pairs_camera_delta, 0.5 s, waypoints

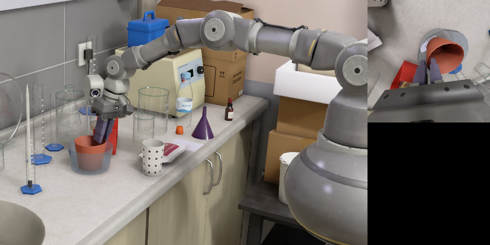R -242 43 1693, -30 89 34, -64 8 -77, 13. Camera 695, 6 -94 -33

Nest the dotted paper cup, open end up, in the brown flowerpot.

position x=+69 y=-43 z=-31 rotation rx=+5.0 ry=+0.5 rz=-0.6 grip=+40
